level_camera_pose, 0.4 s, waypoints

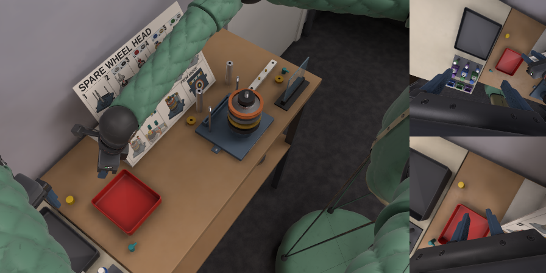R -284 934 497, -38 92 -2, -7 0 100, 36. L -332 718 251, 0 100 0, 47 0 88, 110. Camera 1903, -1 84 54, 100 1 0
R429733374462592498493500600036 L417679313500600500547500588110

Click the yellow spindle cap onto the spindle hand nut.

R403746362452587486471499596036
